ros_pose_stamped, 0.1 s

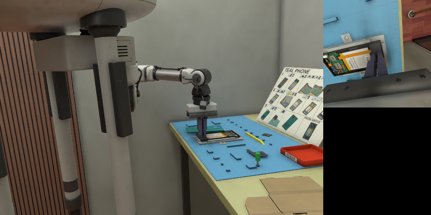R 567 -78 30, 0 0 -100, -80 60 0, 5. Base. Camera -228 -652 346, 69 69 -20, 70 -72 -6
pose: {position: {x: 0.5668, y: -0.0779, z: 0.0300}, orientation: {x: -0.448, y: 0.894, z: 0.002, w: 0.001}}
gripper: {position: 0.0048}
base: {forward: 0.0000, left: 0.0000, turn_left: 0.000}

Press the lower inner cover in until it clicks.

pose: {position: {x: 0.5662, y: -0.0845, z: 0.0373}, orientation: {x: -0.448, y: 0.894, z: 0.002, w: 0.001}}
gripper: {position: 0.0448}
base: {forward: -0.0001, left: 0.0000, turn_left: 0.000}
